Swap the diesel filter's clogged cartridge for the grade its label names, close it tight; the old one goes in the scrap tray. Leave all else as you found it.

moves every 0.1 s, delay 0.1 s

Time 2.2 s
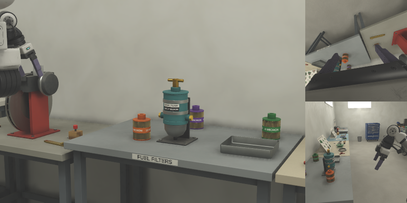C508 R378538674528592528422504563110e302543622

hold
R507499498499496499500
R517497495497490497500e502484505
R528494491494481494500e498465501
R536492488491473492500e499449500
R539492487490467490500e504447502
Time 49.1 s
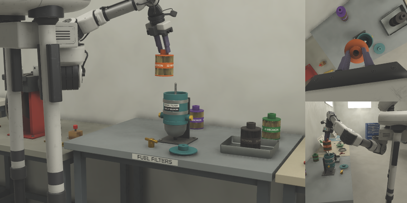C508 R513516709524595522567500426035e415494702

R517511493e513503501
R506508498500501499500e504504502
hold
hold
hold
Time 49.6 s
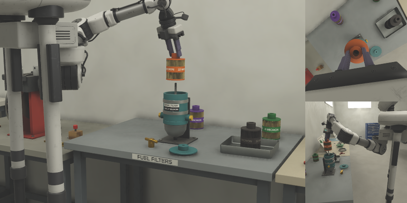C508 R522520706525594521565500424035e422494703

R501501499500500501500
R501502499
R501503499499500502500
R501503500499500502500
R501502500
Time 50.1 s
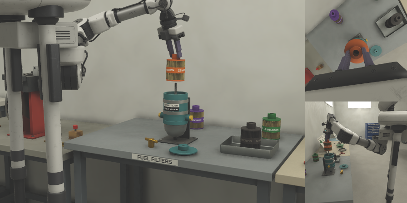C508 R522521705523595520565501424035e423494703

R501503500
R500510500
R499519500
R499527500
R499531500e495513505
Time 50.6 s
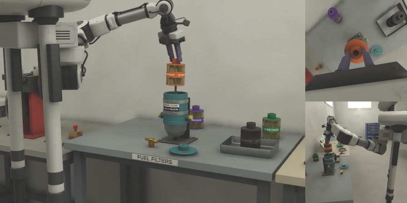C508 R522527705522595520565501424035e423497704

R500533500e495513505
R499533500e496514505
R499533499e496515505
R499533499e496516505
R499533500e497514504
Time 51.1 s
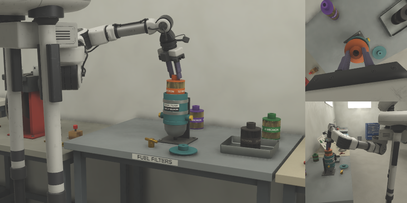C508 R522544705522595521565501424035e421504707

R500533500
R500530500
R499526500
R499520500
R500513500
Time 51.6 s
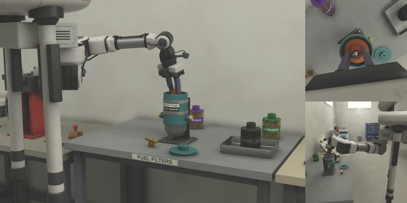C508 R522561706522595521565501424035e420513709

hold
hold
R499500500
hold
R500500500500500500516
